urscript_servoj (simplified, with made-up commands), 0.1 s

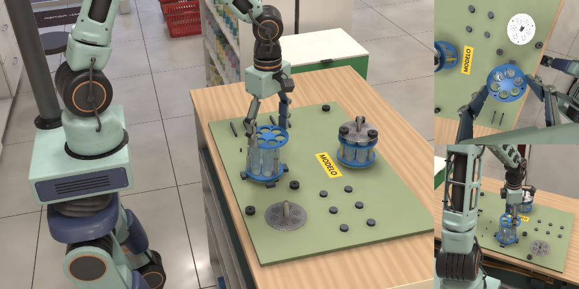R joints -15 21 -21 118 11 43 46, 443 -24 147, 0 1 -100, -86 -51 -1, 98. Torso joints 438. Base. Camera 148 -1032 832, 13 82 -56, 98 -20 -7
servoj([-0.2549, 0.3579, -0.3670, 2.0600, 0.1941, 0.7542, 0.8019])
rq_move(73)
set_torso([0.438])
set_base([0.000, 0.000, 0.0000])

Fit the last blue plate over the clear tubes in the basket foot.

servoj([-0.2505, 0.3628, -0.3706, 2.0829, 0.1930, 0.7288, 0.8016])
rq_move(90)
set_base([0.000, 0.000, 0.0001])
